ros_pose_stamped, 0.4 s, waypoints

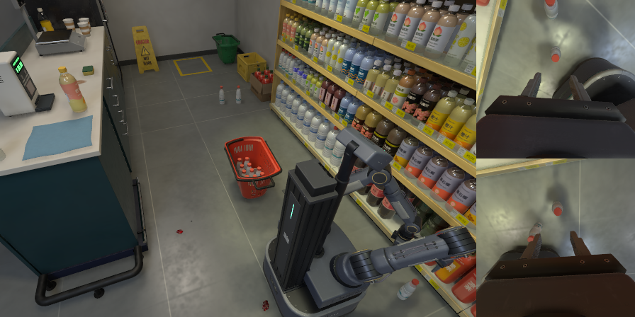R 491 -232 387, 0 0 -100, 0 -100 0, 58. L 393 -109 386, 0 0 -100, -86 -50 0, 58. Base. Camera -628 -548 1664, 24 71 -66, 95 -31 0
right_pose: {position: {x: 0.4912, y: -0.2320, z: 0.3866}, orientation: {x: -1.000, y: 0.001, z: -0.001, w: 0.001}}
right_gripper: {position: 0.0580}
left_pose: {position: {x: 0.3926, y: -0.1088, z: 0.3859}, orientation: {x: 0.867, y: -0.498, z: 0.001, w: 0.001}}
left_gripper: {position: 0.0579}
base: {forward: 0.0000, left: 0.0000, turn_left: 0.000}

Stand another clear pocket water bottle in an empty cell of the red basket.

right_pose: {position: {x: 0.5062, y: -0.2424, z: 0.2287}, orientation: {x: -1.000, y: 0.001, z: -0.002, w: 0.001}}
left_pose: {position: {x: 0.3905, y: -0.1058, z: 0.2283}, orientation: {x: 0.867, y: -0.498, z: 0.001, w: 0.001}}
